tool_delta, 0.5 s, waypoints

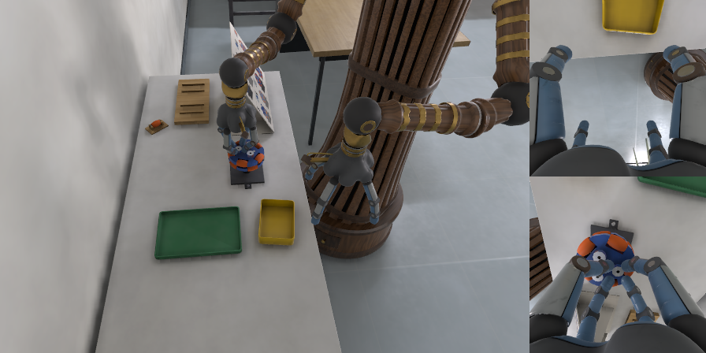R -75 858 900, 1 100 1, -87 0 49, 26, tips 0 -23 179, 22 0 178, 0 23 178, -23 0 179. L 223 794 637, 0 100 0, -72 0 69, 195, tips 0 110 179, 110 0 179, 0 -110 179, -110 0 179. Base. Camera 991, 1 75 66, 100 -2 0

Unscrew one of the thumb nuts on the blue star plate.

R499500507500501596491t500505500i496500500m500496500r504500500 L500500500500500500500 B500500500
